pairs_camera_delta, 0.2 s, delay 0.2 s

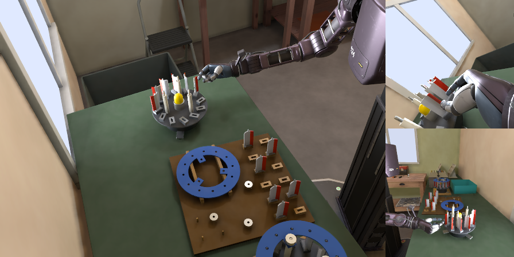R 36 -183 1363, -69 60 -40, -69 -40 60, 6, tips 13 26 104, 13 53 105, 5 36 62, -8 34 55, -18 33 50. Base. Camera 1853, -9 -68 -73

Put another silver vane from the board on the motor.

position x=+6 y=-24 z=-35 rotation rx=+6.6 ry=-0.7 rz=-10.0 grip=+1 thumb thumb_x=+0 thumb_y=+0 thumb_z=+0 index index_x=+0 index_y=+0 index_z=+0 middle middle_x=+0 middle_y=+0 middle_z=+0 ring ring_x=+0 ring_y=+0 ring_z=-1 little little_x=+1 little_y=+0 little_z=-1 | base forward=+0 left=+0 turn_left=+0.0
